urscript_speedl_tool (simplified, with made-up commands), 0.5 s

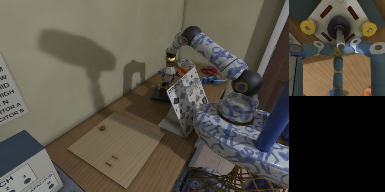R 188 582 1116, 0 100 1, 0 -1 100, 14, tips 0 -13 132, 16 5 133, -12 10 132. Base. Camera 681, 0 53 85, 100 0 0

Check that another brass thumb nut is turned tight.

speedl(in_tool([0.000, 0.000, 0.000, 0.00, 0.01, 0.15]), a=5)
rq_move(255)
set_thumb([0.000, 0.000, 0.000])
set_index([-0.002, 0.005, -0.002])
set_middle([0.000, -0.003, -0.002])
set_base([0.000, 0.000, 0.000])
